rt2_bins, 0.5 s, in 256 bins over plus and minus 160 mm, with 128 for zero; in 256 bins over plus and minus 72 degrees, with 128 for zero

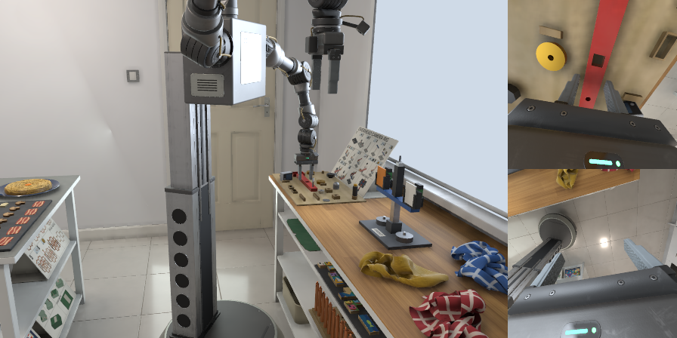R 460 -420 558, 0 0 -100, 48 -88 0, 110. L 220 586 35, 0 0 -100, -88 -48 0, 45. Base. Camera 630 -1441 629, -31 92 -26, 95 32 0

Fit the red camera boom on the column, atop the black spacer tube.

0 128 128 128 128 128 128 0 128 128 121 128 128 128 166 128 128 128
